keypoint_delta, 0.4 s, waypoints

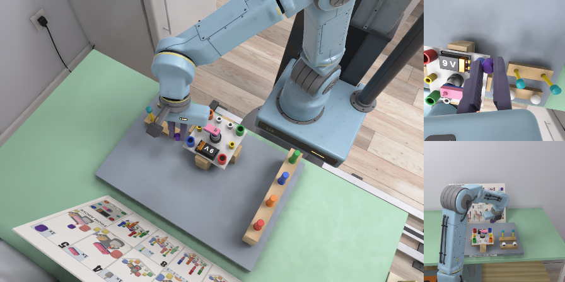R -86 696 330, -9 92 -38, -98 -2 18, 15. Camera 852, 1 91 41, 100 -1 0

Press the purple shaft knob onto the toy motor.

R580486521486500503515501498
